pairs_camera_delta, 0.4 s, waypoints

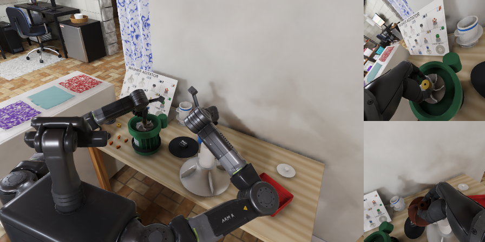R 80 -30 971, -33 6 94, 91 -23 33, 11, tips 15 28 124, 15 64 125, 7 45 63, -10 43 56, -22 42 51. L -199 -5 1209, 0 79 61, 24 59 -77, 15, tips 15 -26 124, 15 -69 126, 6 -43 74, -10 -40 66, -22 -39 59. Base. Camera 928, 2 -80 -61

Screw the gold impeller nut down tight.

R: position x=+0 y=+0 z=-1 rotation rx=+0.1 ry=+0.0 rz=+0.0 grip=-11 thumb thumb_x=+3 thumb_y=+22 thumb_z=-7 index index_x=+4 index_y=-23 index_z=-8 middle middle_x=+0 middle_y=+0 middle_z=+0 ring ring_x=+0 ring_y=+0 ring_z=+1 little little_x=+0 little_y=+0 little_z=+0 | L: position x=+0 y=+0 z=-1 rotation rx=+0.2 ry=-15.4 rz=-10.6 grip=-15 thumb thumb_x=+1 thumb_y=-13 thumb_z=-3 index index_x=+2 index_y=+15 index_z=-4 middle middle_x=+0 middle_y=+0 middle_z=-2 ring ring_x=+0 ring_y=+0 ring_z=-1 little little_x=+1 little_y=+0 little_z=-1 | base forward=+0 left=+0 turn_left=+0.0
